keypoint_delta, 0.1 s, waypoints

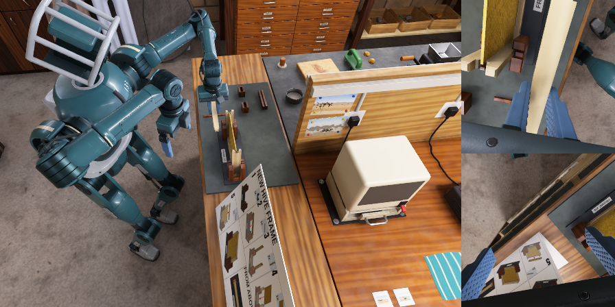R -157 711 601, 0 100 0, 35 0 94, 110. L -65 881 893, 0 100 1, -99 0 -13, 19. Base. Camera 1045, 0 79 61, 100 0 0

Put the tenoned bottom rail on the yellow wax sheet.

R500500500500500501500500501 L525468439518499499480499494 B501500500
